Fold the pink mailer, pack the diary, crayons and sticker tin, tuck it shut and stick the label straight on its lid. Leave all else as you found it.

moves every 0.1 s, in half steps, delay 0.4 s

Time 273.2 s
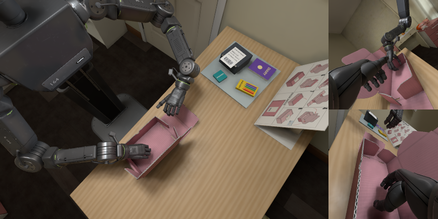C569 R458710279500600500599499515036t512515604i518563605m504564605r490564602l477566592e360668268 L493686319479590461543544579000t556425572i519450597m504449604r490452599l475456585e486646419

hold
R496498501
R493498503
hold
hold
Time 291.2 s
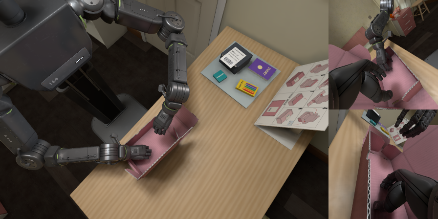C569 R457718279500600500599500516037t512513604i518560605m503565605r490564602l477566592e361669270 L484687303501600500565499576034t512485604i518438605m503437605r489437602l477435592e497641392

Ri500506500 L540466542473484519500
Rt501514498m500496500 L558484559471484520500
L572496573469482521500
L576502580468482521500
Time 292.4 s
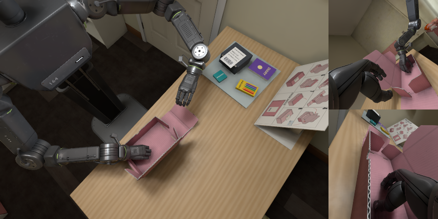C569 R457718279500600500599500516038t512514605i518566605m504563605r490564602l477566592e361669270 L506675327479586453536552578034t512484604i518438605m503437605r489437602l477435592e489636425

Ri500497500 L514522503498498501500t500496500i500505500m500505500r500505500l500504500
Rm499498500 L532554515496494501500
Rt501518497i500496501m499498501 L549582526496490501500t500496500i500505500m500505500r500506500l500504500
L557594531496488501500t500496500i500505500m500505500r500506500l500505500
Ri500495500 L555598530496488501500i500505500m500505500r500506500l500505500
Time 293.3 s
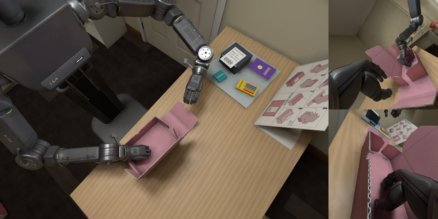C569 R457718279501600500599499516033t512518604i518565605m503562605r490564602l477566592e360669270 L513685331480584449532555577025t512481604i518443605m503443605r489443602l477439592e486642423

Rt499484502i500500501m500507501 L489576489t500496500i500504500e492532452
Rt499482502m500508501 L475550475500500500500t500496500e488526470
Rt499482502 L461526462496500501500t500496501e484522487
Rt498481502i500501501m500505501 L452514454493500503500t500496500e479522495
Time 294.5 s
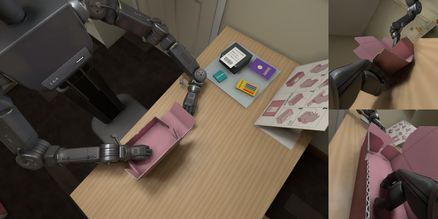C569 R458718279502600501599498515031t513519603i518561605m503565605r490564602l477566592e360669270 L509717324480577440525564573001t513468604i518455605m503454605r489452602l477451592e478660406

Rt498480500 L467452470481518507500t500506500i500481500m500495500
Ri501500500m500501501 L459456462487520505500i501485500m500501501
Rt500486499i500498500 L453462458494522502500i501490500m500504501
Rt500487499m499501501 L452470454502524499500
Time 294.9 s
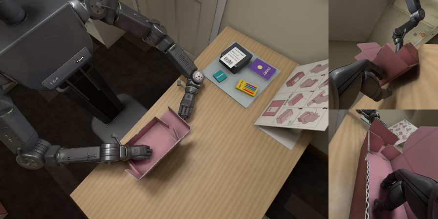C569 R458718279501600500599499515035t513516604i517562605m503564605r490564602l477566592e361669270 L506712321475569432524572565033t513484604i517443604m503433604r489438603l477438592e476662406

Rt500489499i500498500 L450476455509526494500i501498500
Rt500491500m499501501 L452482454512528493500i500506501
Rt501496500m500502501 L455490456514528492500i500508501
Rt501498500i501499500 L460496460513528490500t502496500e525486460
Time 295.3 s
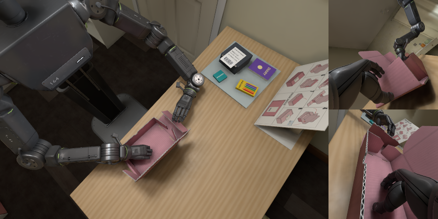C569 R458718279501600500599499515043t512510605i517565606m504564605r490564602l477566592e361669270 L499704316465562430528579555050t513490604i518425604m503429605r489431602l477430592e477662403

Rt501499500 L465502465515528488500i500504500
Rt501501500 L475502474513522489500t502497500
Rt501502500i501498500
Rt502504500
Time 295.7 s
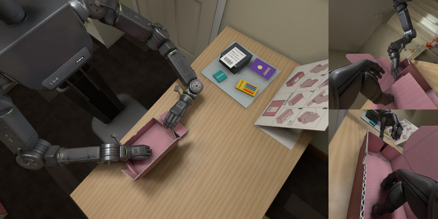C569 R458718279501600500599499515045t511506605i517564605m503563605r490564602l477566592e361669270 L490700308457568441540574554050t511492604i518427605m503431605r489431602l477430592e480661399

Rt502506500
Rt502507501i501497500
Rt502508501i501496500 Lt499501500
Rt502510500 Lt499502500
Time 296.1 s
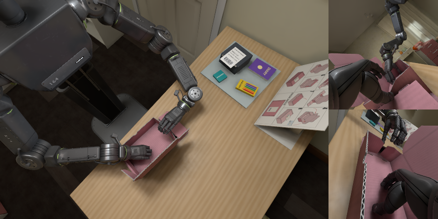C569 R458718279501600500599499515045t512507604i517565605m504564605r490564602l477566592e361669270 L486701304454574451552567553045t513489604i518431605m503431605r489431602l477430592e483659393

Rt502511500i500496499m499500501
Rt502512500i500495499 L500502496
Rt502513500m499499501
Rt503514499i499500500
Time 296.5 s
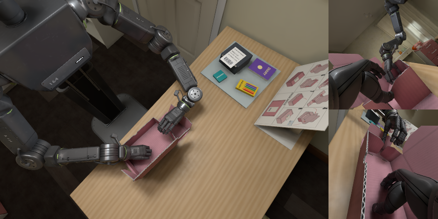C569 R458718279501600500599499516044t512508604i518565605m504565605r490564602l477566592e361669270 L485701304454575452552567553044t514488604i518431605m503431605r489431602l477430592e483659393

Rt503515499i499503501m499497501
Rt503516499
Rt503517499m500496501
L502494499502498499500
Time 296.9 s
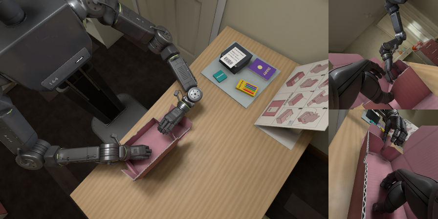C569 R457718279501600500599499516042t512509605i518561605m503566605r490564602l477566592e361669270 L485701304454575452552567553046t513490604i518431605m503431605r489431602l477430592e483659392

Rt504518498m500495501 L504466500506490498500
Rt504519498i501502500 L510438509509482494500
Rt504520497m500494500 L528432532512476493500
Rt504521497m500493500 L549444554512472493500
Rt504522497 L569458572514468492500e515444593
Rt504522496i499499500m500492500 L579466581513468490500e513436592
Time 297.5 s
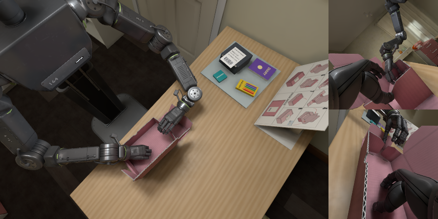C569 R457718279501600500599499516042t512510605i517563605m503567606r490564602l477566592e361669270 L486699304455576452552566555046t513490604i518431605m503431605r489431602l477430592e484658394

L583470585513468490500e508432587
Rt504521496 L577472581514470492500
Rm500493500 L551482553509480494500
Rt499496501 L522490524
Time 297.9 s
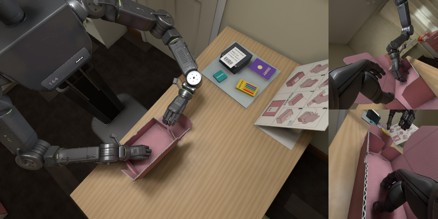C569 R457718278501600500599499516041t512512605i518564605m503566605r490564602l477566592e361669270 L493688312467581452544558568046t513490604i518431605m503431605r489431602l477430592e487651410

Rt497486503i500504501m500497501
Rt497484503i500505501 L499500498
Rt497486502m501498501
Rt497484502i500506501 L499500496504502499500t500496500i500503500m500503500r500503500l500502500
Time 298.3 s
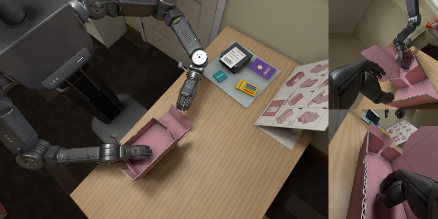C569 R458718279502600500599497516017t516531601i517560604m503561605r490564602l477566592e360669270 L507684327481586454534550580046t513490604i518431605m503431605r489431602l477430592e488639424

Rt497482502i500507501m501499501 L500498494510512494500t500495500i500505500m500505500r500505500l500504500
Rt496481502 L502498493520522490500t500495500i500505500r500505500
Rt496480502i500508501m501500501 L503498492523526487500t500499500i500501500m500500501l500504500
Rt496480502m501500502 L503498492523524487500t500493499i500503500m500501500
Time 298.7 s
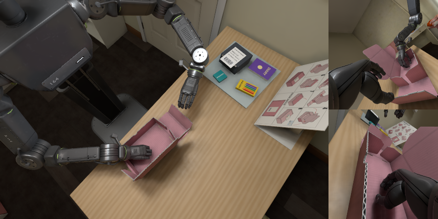C569 R458718279503600501599497516022t515526602i517560605m503561605r490564602l477566592e360669270 L508683327481587454533550580046t513490604i518431605m503431605r489431602l477430592e488639424

Rt496479502i500508502m500501502 L502500493519520488500t500499500i500502500m500502500l500501500
Rt495478502 L500508494518518491500t500494499i500504499
Rt495477501i500507501m500502501 L494532490516518492500t501487498i499508499m500505499
Rt495477500 L490560485516516492500t500501500i500499500m500501500
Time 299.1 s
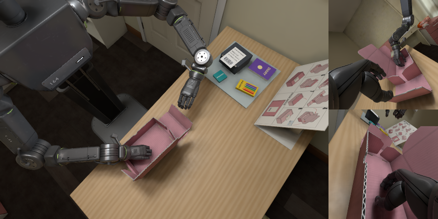C569 R458718279503600501599497515026t514523603i518561605m503562605r490564602l477566592e360669270 L508683327481590462542543580037t513486604i518436605m503435605r489436602l477433592e491638420

Rt495476500m501503501 L485588478510512494500
Rt495475499 L480600476
Rt495474499i501506500 L476592477
Rt495474499m500504501 L477572481e489528477
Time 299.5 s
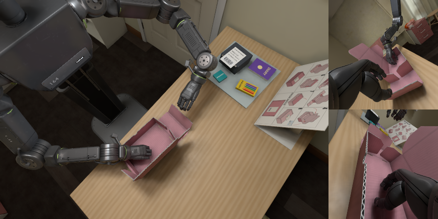C569 R458718279502600501599498515030t513520604i517564606m503561606r490564602l477566592e360669270 L508685326483596476556529578028t513479604i518440605m503438605r489436602l477435592e493638414

Rt496476499i501504500 L487542488
Ri500501500m500505501 L493518494
hold
Ri500499500m500506501 Lt500498500i500503500m500503500r500504500l500502500
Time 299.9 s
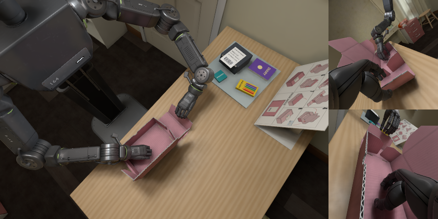C569 R458718279501600501599498515034t513517604i517566606m504562606r490564602l477566592e361669270 L506702323484597481561524576033t513483604i518437605m503438605r489436602l477435592e491646406

Lt500496500i500504500m500505500r500506500l500503500
Ri500498500 Li500504500l500503500
Rt497477498m499505500 Lt500497500i500504500m500505500r500506500l500504500
Rt497478498i500497499 Lt500497500i500504500m500505500r500506500
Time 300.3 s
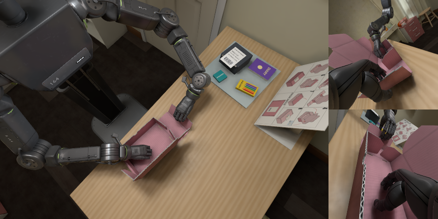C569 R458718279501600500599499515036t513516604i518567606m504562605r490564602l477566592e361669270 L504707322485597481561524576033t513483604i518437605m503438605r489436602l477435592e491648405

Ri500496499 Li500504500m500505500r500506500l500504500
Rt498483499 Lt500497500i500504500m500505500r500506500l500505500
Rt498485499i500494500 Lt500497500i500504500m500505500r500506500l500505500
Rt498487499m500502501 Lt500497500i500504500m500505500r500506500l500505500
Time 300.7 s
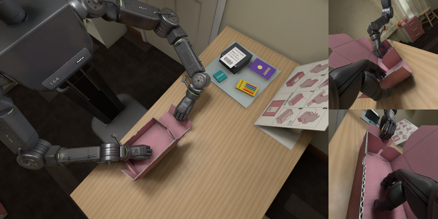C569 R458718279501600500599499515037t512516604i518567606m504564605r490564602l477566592e361669270 L504707322485597481561524576025t513480604i518441605m503443605r489443602l477438592e491648405

Rt499490499i500493500 Lt500497500i500504500m500505500r500506500l500506500
Rt499493500i500492500m500501502 Lt500497500i500504500m500505500r500506499l500506500
Rt501500500 Lt499497500i500504500m500505500l500506500
Ri500490500m500500502 Lt499496500i500505500m500505500l500506500
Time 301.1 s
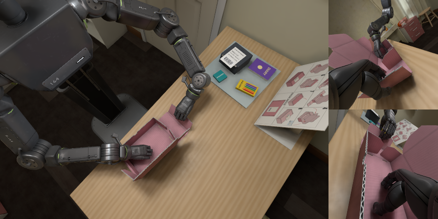C569 R458718279501600501599499515043t512510603i518567605m503565605r490564602l477566592e361669270 L504707322485597481561524576016t513477604i518446605m503449605r489450603l477444592e491647405

Rt501503500m500499502 Lt500496500i500505500l500506500
Rt501504500i500489499 Lt500501500i500505500
Rt501506500i499488499m500498501 Lt500498500i500502500l500504499
Rt501507500 Lt501489497i499504498m500503498l500504499
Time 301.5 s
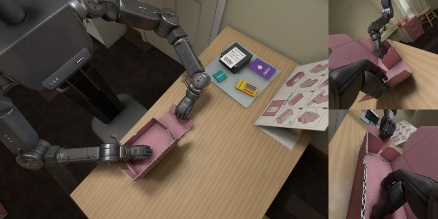C569 R458718279502600501599497515048t511506603i518568605m503566605r490564602l477566592e360670270 L504707321485597481561524576008t513474604i518451605m503455605r489456602l477451592e491647405

Rt501508500m500496501 Lt502480493i499507496m501505497r501502499
Rt502509500 Lt503477490i499508495m501506496r501503499
Rt502510500i500497499m500494501 Lt503479491i500506497
Rt502512500i500498500 Lt503479492m500508497l501502499
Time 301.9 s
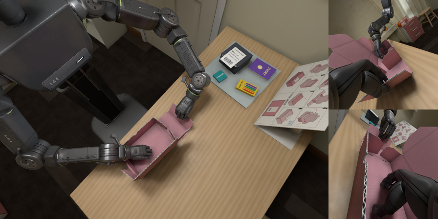C569 R458718279503600501599497516044t512508603i518562605m503567605r490564602l477566592e360669270 L504707321485597481561524576004t512474605i518456605m503458606r489457602l477457592e491647405

Rt502514500i500499500m500493501
Rt502515500i500505501m500492501 Lr501504498
Rt502516499i500506500m500491500 Lt503479491
Rt502517499m500490500 L499496498502498499500
Rt503517499m500489500 L495482493507500495500
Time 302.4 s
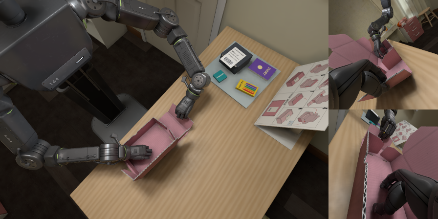C569 R458718279502600500599498516041t512508603i517557605m503568605r490564602l477566592e360669270 L504707321485597481561524575000t513470604i518460603m504458605r489457602l477458592e491647405

Rt503518498m500488499 L491464488512500491500
Rt503518498 L482448481515502488500
Rt503518498m500487499 L477442475516502487500m502508495r500502499
Rt503518498 L475448474515502490500
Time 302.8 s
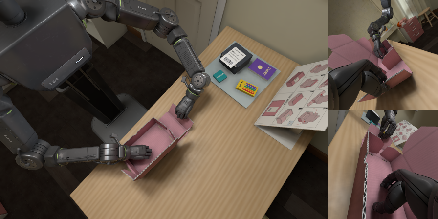C569 R458718279502600500599498516043t512510604i517562605m503568606r490564602l477566592e360669270 L504707321485597481561524575000t512471604i518460603m502458606r490457602l477458592e491647405

Rm500497500 L477458475512500491500
L479466478510500492500
Ri500498501m500501500 L479470478509500494500
Rm499502500 L475474474507500495500
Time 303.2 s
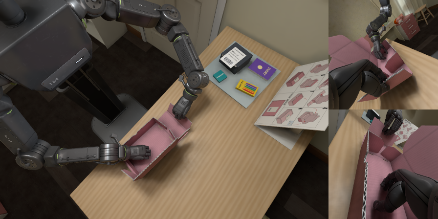C569 R457718278500600500599500516035t512514604i517564605m503558605r490564602l477566592e360669270 L501699319492599489564514576000t512470604i518460603m503458606r490457602l477458592e493643405

Rm499506501 L471478471507500495500
Rm500507500 L469480469505500496500
Rm501506500 L470482469506500498500t503479491i499505498m499507496r500503499l502502499
Ri500498500m501505500 L470486469l502503499
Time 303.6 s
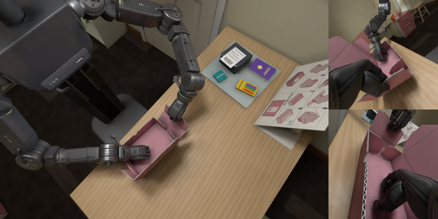C569 R457718278500600500599500516033t513515604i517565605m503555605r490564602l477566592e361669270 L497693315497600496565505576000t513470604i518460603m505458606r490457602l477458592e496641403

Rt502517498 L471490471
Rm500501500 L472492472l501503499
L472494472l501504498
Ri501497500 L470496469
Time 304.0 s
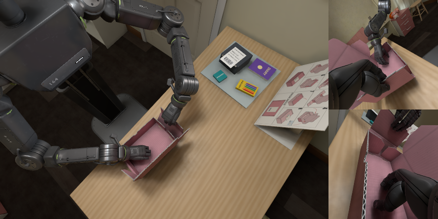C569 R457718278501600501599499516035t513515605i517564606m503561605r490564602l477566592e360669270 L492690311500600499566500576000t513470604i518460603m505459605r490457602l477457592e496641398

L469500469
L479502478
Li499504498m501506497
Rt502517497 L499502496t504478491
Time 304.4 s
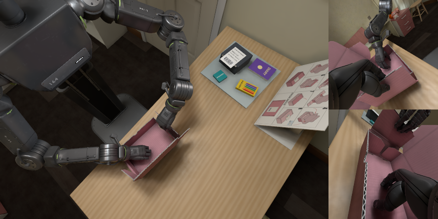C569 R457718278500600500599500516037t512515605i517564605m504564605r490564602l477566592e360669270 L486688305500600501566499575000t512471604i518460604m503459605r489457602l478455593e496642394

Ri500496500 Lt503484495i499503499m501504498l501504499
Lt501495499i500501500m501501499r500501500l500501500
Lt500501500i501500500m500499500r500499500l500499500
Lt500501500i501499500m500499500r500498500l500498500
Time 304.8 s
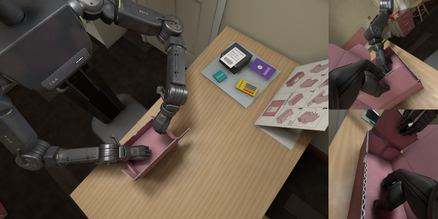C569 R457718278500600500599500515037t513515605i518564606m504564605r490564602l477566592e361669270 L482687301500600501566499575000t512471604i518460604m503459605r489457602l477454592e496643390

Lt500501500i501498500m500498500r500498500l501499499
Rt502517496 Lt501501500i500497500m500497500r500497500
Ri500495499 Lt501504499i500492500m500491499r500493500l500495499
Lt501510499i500485501m500487500r501489500l498486499
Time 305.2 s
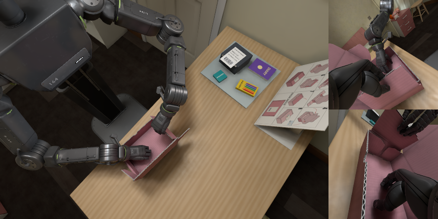C569 R457718278500600500599500515037t513515605i518564606m504564605r490564602l477566592e361669270 L482687301500600501566499575001t512473605i518459604m503458606r489456603l477453593e496643390

Rt502512497 Lt501514499i500482502m500484500r501486500l499483499
Rt500496501 Lt501513499m500487500l500489500
Rt498487503i500499501m500504502 Lt500504500r500492500l500495500
Rt498486503i500500502 Lt500499500m501497500
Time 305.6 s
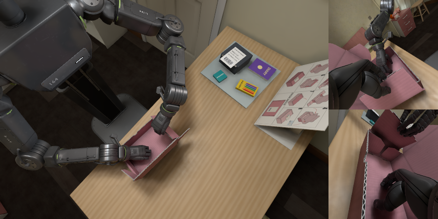C569 R457718278501600501599499515032t513519604i518564605m504564605r490564602l477566592e360669270 L482688301500600500565500576008t512476605i518456604m503455605r489453603l478450592e496643390

Rt498484503m500505502 Lt500497501
Rt497482503i500501502m500506503
Rt497481502i500502501 Ll500501500
Rt497481502i500503501m499505502 L499500498
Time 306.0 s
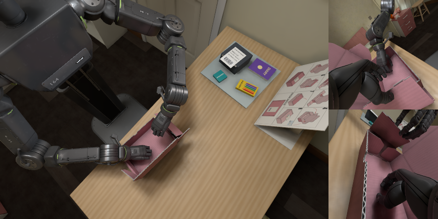C569 R458718278503600501599497515019t515529602i518561604m504561604r490564602l477566592e360670270 L482688301500600500565500576039t513490604i518439606m503438605r490439603l477435592e496643390

Rt497480502i500504501m499506502 L499492498498500501500t500499500i499499500
Rt497480502 L503464501490494506500
Rt497479501i501505501 L507440506479488513500
Rt497478501i501506501m500507502 L516438519474486517500e503480563
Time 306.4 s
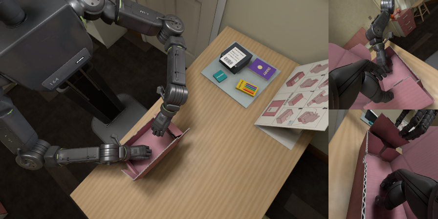C569 R458718279503600501599497515024t514524603i517560605m504562605r490564602l477566592e360669270 L482688301500600500565500576037t513488605i518438606m504438605r490437603l477435592e496643390

Rt497477501 L528456534472484517500t500498500
Rt497477501i501507501 L547476553471484520500t500497500
Rt497476500i501507501m500507501 L563490568469482521500
Rt497476499i501507500 L571498577469482521500
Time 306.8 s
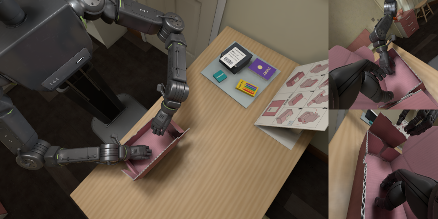C569 R458718279502600501599498515028t513521604i517560605m503562605r490564602l477566592e360669270 L483682301497600494563506578037t513487605i517438606m504438605r490437603l477435592e496642393

Rt497476499 L574500578469482521500
Rt497476499 L574502578468482521500
L570502574471482520500
Rt498478499i500503500m500504501 L548502550479486513500
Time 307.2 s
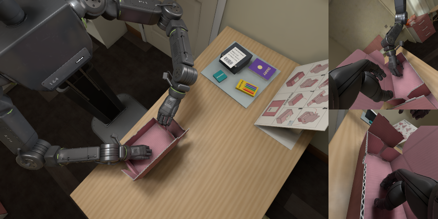C569 R458718279501600501599498515033t513518604i518563606m503564606r490564602l477566592e361669270 L490676309487596476553527580035t513485605i517437606m504438605r490437603l477435592e495639409

Rt498479499m500503501
Rt499481499i499501500
Rt499483499i499500500 L499500498
Rt499485499m500502501
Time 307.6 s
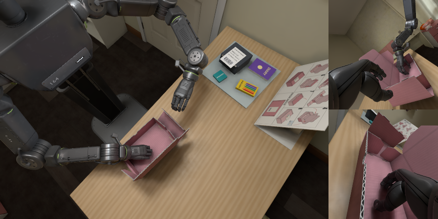C569 R458718279501600501599499515038t512515604i518566606m503565605r490564602l477566592e361669270 L501676321480589458541546579034t513485605i517437606m504438605r490437603l477435592e489638422

Rt499487500i499499501 L499508498498500501500
Rt500489500i499498500 L500538496488496507500
Rt500492500m500501501 L503572492475492512500e468564478
Rt501494500i499497500 L505600491468490512500e456586464
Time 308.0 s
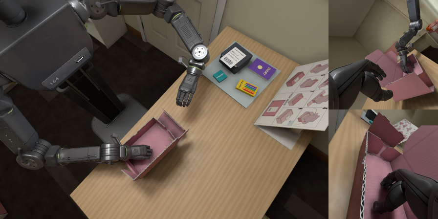C569 R458718279501600500599499515041t512512604i518567605m503565605r490564602l477566592e361669270 L506676326478585452536553577034t513485605i517437606m504438605r490437603l477435592e488638425

Rt501495500i499496500m500500501 L505614491470490512500e454588449
Rt501497501 L502618495480494508500e461578440
Rt501498501i499495500m501499502 L498614494489496504500e471560438
Rt501499501i499494500 L492594490
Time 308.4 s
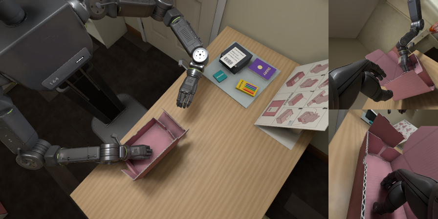C569 R458718279502600501599498516043t512510604i518567606m503566605r490564602l477566592e361669270 L506679326477582448533557575034t513485605i517437606m504438605r490437603l477435592e485644423

Rt501500501 L483570483t500502500i500497500m500497500r500497499l500497500
Rt501501501i499494500m500498502 L479542478496502501500t500505500i500494500m500494500r500494500l500494500
Rt501502501i499494499m500498501 L473522476491504504500t500505500m500494500r500495500l500495500
Rt501503501 L469496471487512505500l500496500
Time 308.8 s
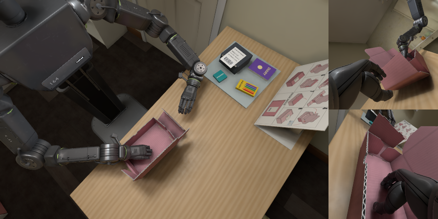C569 R458718279502600501599498516043t512511603i518567606m503566605r490564602l477566592e360669270 L507701324474569433525572565034t513485605i517437606m504438605r490437603l477435592e478658413

Rm500497500 L465474466487518505500
Rt501504500i501502500 L460462460491522504500
Ri501504500m500495500 L456464453498522501500
Rt501505501 L450468451506524498500i501499499e517490483
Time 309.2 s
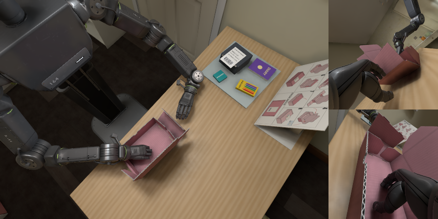C569 R458718279502600500599498516040t512511604i517563606m504566606r490564602l477566592e360669270 L503711321473567431525574562042t513488605i517433606m504433605r490432602l477431592e475663406

Rm500494501 L450474451510526494500e522486480
Rt501506501m500493501 L454480454513528490500
Rt501506500 L459486456513528490500
Rm500492500 L462492459515528488500
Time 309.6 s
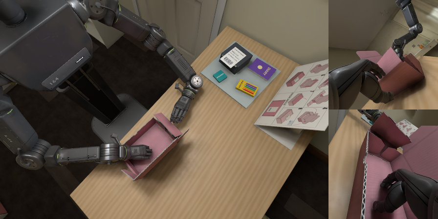C569 R458718279501600500599499516039t513512604i517561605m504567605r490564602l477566592e361669270 L497706316464562430529579555045t513489605i517432606m504431605r490431602l477429592e476664402

Rt501507500 L469496465515526488500
Rm500491500 L480500476512518491500
Rt501508499m500491499 Li500500501
Rm500491499
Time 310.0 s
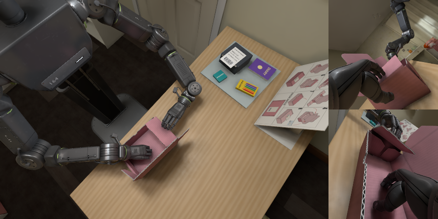C569 R458717279501600500599499516040t513513605i518564605m504566606r490564602l477566592e361669270 L488702307455568442542573554046t513490605i518431605m504432605r490431602l477429592e479661397

Rt501509499m500491499
hold
Rt501508500 L499502498501500497500i500503500r500503500l500503500
Rt501508500i500499501m499499500 L499504496509500490500i500505500r500505500l500504500
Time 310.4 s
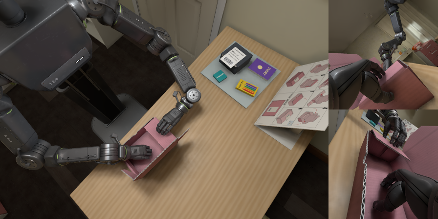C569 R458717279501600500599499516039t513513605i518564605m504566606r490564602l477566592e361669270 L484702303453574453553567553046t513490605i518431605m504431605r490431602l477429592e482660392

Rm499501500 L498510494519500482500l500504500
Rm499502501 L497512493524500478500t500491499i500503499m500502500l500504500
Rt501508500m500505501 L499514492525500475500
Rm501505500 L500514494525500475500t500491499i500502500m500503500r500502500l500503500
